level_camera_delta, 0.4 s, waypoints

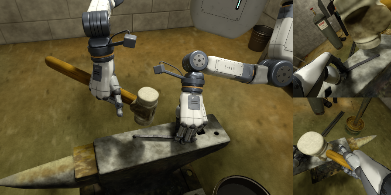R -42 450 430, 48 85 22, -42 44 -79, 0, tips 64 97 78, 21 33 77, 5 30 63, -12 29 57, -27 33 62. L 126 524 361, -13 98 -14, -7 13 99, 6, tips 15 -36 124, 23 -56 125, 6 -58 125, -10 -42 59, -21 -40 53. Camera 539, 4 71 70, 100 -6 0

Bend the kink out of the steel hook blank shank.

R500496499497500498500t500499501i500498489m500503494r500503495l500501497 L500501500500500500503t500502500i500498500m500498500r500500500l500500500
